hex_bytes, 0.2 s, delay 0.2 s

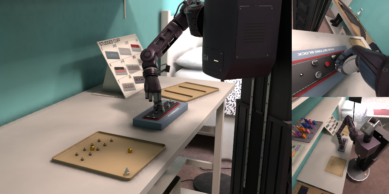R 40 419 1345, 0 100 0, 14 0 -99, 2, tips 13 32 103, 20 46 105, 5 49 104, -9 35 48, -18 35 43. Base. Camera 475, 0 27 96, 100 0 0

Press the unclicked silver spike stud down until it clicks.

7FB8047FB800800800E278008008008008148008008008008017FF80D800800800800800800
